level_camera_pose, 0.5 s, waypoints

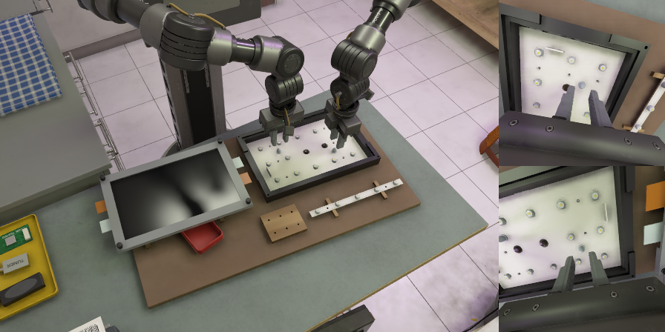R 75 970 800, -1 100 0, -93 -1 -37, 25. L 239 976 802, 0 100 0, 38 0 -93, 25. Base. Camera 1053, -1 81 59, 100 1 0
R519742450499600500407499463025 L560744450500600500538500407025 B500500500

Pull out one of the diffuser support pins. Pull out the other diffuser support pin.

R519753450500600500407500462025 L559753450500600500537500407025
